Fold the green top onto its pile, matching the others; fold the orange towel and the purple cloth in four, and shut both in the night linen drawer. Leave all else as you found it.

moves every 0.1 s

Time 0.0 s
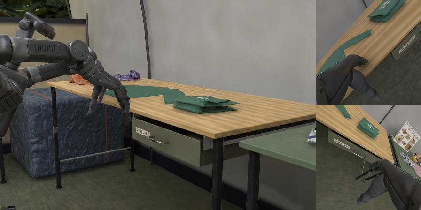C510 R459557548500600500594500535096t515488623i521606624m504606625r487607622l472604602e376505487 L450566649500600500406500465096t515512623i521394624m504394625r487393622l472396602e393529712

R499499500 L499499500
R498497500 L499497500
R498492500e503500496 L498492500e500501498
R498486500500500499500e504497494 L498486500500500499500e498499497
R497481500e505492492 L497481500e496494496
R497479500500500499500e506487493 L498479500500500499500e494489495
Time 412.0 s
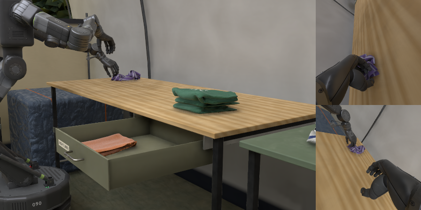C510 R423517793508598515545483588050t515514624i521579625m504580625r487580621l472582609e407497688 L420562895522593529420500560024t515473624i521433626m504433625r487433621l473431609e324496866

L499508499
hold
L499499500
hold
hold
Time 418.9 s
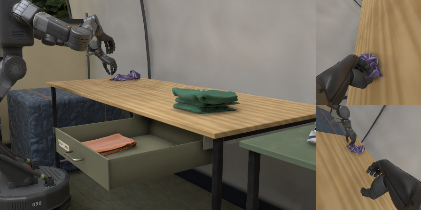C510 R423517793508598515545483588050t515514624i521579625m504580625r487580621l472582609e407497688 L417556894515595526410502544016t514468624i523436627m504440626r487440622l472436610e318493872

L499496500495484500500t500510500i499491499m500490499r500490500l501492499
L499496500495484500500l501496500
L500496500495485500500t501501500i500500499l500498500
L499495500495484500500
L499496500495484500500t501499500i499501500m501500500
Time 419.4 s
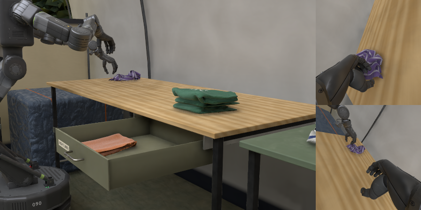C510 R423517793508598515545483588050t515514624i521579625m504580625r487580621l472582609e407497688 L417555894508598520402505517028t515475624i522432625m503432625r487432622l473430609e316491874

L499496500495484500500
L499498500495484500500e501494502
L499499501495484499500
L500499501496484499500
L500500501496483499500
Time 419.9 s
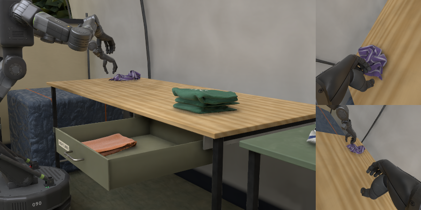C510 R423517793508598515545483588050t515514624i521579625m504580625r487580621l472582609e407497688 L417554895504599514401506488027t515474624i521432626m504432625r487432622l473430609e316489875

L501500500496483499500
L500501500496483499500
L500500500496483498500
L499500501496483498500
L500500501496483499500
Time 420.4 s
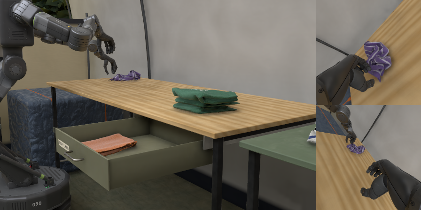C510 R423517793508598515545483588050t515514624i521579625m504580625r487580621l472582609e407497688 L417555895503600508409506458027t515474624i521432626m504432625r487432622l473430609e317491874

L500500500497483499500
L500500500497483499500
L500500501496484499500
L500500501497488499500
hold
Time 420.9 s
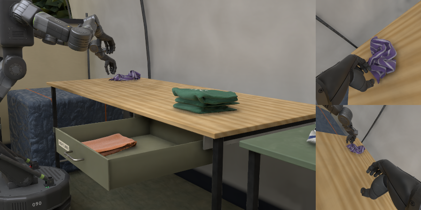C510 R423517793508598515545483588050t515514624i521579625m504580625r487580621l472582609e407497688 L418556895504600503423505436027t515474624i521432626m504432625r487432622l473430609e320492871

L499499499
hold
hold
L499506499t500497500i500504500m500504500r500504500l500503500
L499512499t500496499i500503499m500501499e504503496
L499517498t501485496i500509497m500504498l500503500e504505495
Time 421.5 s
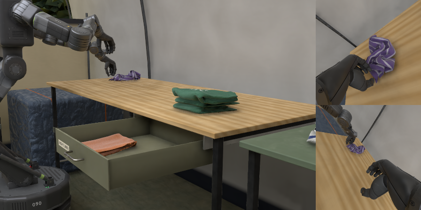C510 R423517793508598515545483588050t515514624i521579625m504580625r487580621l472582609e407497688 L418559895503600503423505436021t515471624i521436625m504434625r487435622l473432609e320493870

L500514499t500499500i500501500m499500500
L500509498t501493498i500505499m500503500
Lt501486495i500508498m500505499
L499499500t500503501i500498500m500499500
Lt499510503i500493502m500498501
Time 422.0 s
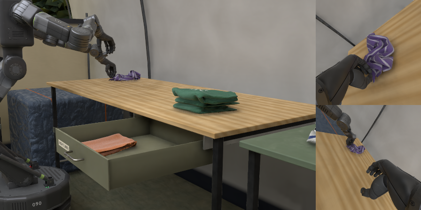C510 R423517793508598515545483588050t515514624i521579625m504580625r487580621l472582609e407497688 L418563894504600503423505436008t516462622i521440624m504437624r487435622l473433609e321494869

Li500493502
L499499500m500500501
L499500500t500502501
L499501500
L499502500
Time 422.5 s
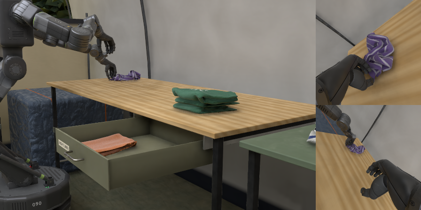C510 R423517793508598515545483588050t515514624i521579625m504580625r487580621l472582609e407497688 L418564895504600503423505436020t515471624i521436625m504436625r487435622l473433609e321495869

L499502500
L499502500
L499502500
L499502500
L499502499
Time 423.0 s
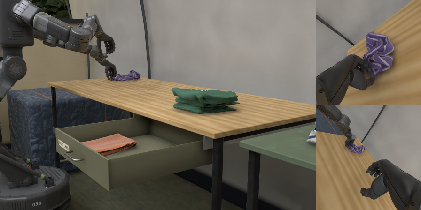C510 R423517793508598515545483588050t515514624i521579625m504580625r487580621l472582609e407497688 L418565895504600503423505436020t515471624i521436625m504436625r487435622l473433609e322495868

L499502499
hold
L499502500
hold
hold
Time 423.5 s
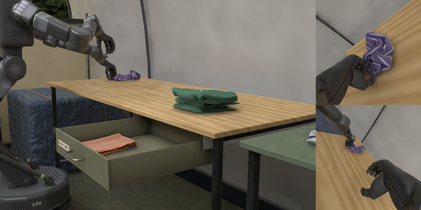C510 R423517792508598515545483588050t515514624i521579625m504580625r487580621l472582609e407497688 L418566895504600503423505436020t515471624i521436625m504436625r487435622l473433609e322496867

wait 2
Lt500495500i500504500m500505500r500505500l500506500
hold
Lt500494500i500504500m500506500r500505500l500506500
Lt501494500i500504500m500506500r500505500l500506500
Lt501494500i500504500m500506500r500505500l500506500
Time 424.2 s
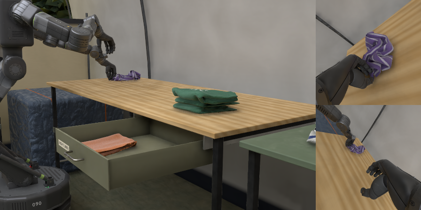C510 R423517792508598515545483588050t515514624i521579625m504580625r487580621l472582609e407497688 L418566894504600503423505436010t514467625i521441625m504443626r487442622l472441610e322496867

Lt501493500i500505500m500506500r500505500l500506500
Lt501493500i500506500m500506500r500505500l500506500
Lt500491499i500506500m500506500r500505500l500506500
Lt500491499i500507500m500505500r500506500
Lt500492499i500507499r500505500
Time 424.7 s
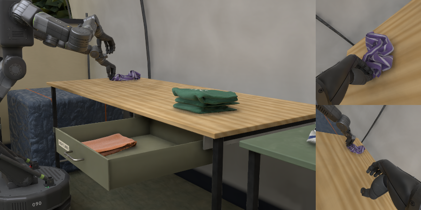C510 R423517793508598515545483588050t515514624i521579625m504580625r487580621l472582609e407497688 L418566895504600503423505436000t515459625i521447626m504451626r487450622l472450610e322496867

Lt501490497i499507498m500504498
Lt503472488i498516493m501509495
Lt506457477i497523489m502513493
L498501500t508455473i497526486m502514492
hold
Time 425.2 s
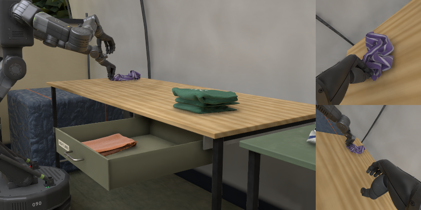C510 R423517793508598515545483588050t515514624i521579625m504580625r487580621l472582609e407497688 L418566895504600503423505436000t513451624i522451625m503452626r487453622l472451610e322496867

L498502500m503513492
Lt508460475i496524487
hold
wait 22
L498496499
L497494499
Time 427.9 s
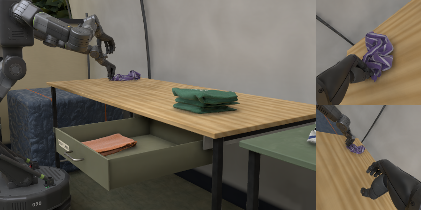C510 R423517793508598515545483588050t515514624i521579625m504580625r487580621l472582609e407497688 L418565894504600503423505436000t513450623i522451625m503452626r487453622l472451610e322496868

L496491499
L496490499
L497488499
L497489499
L498489498
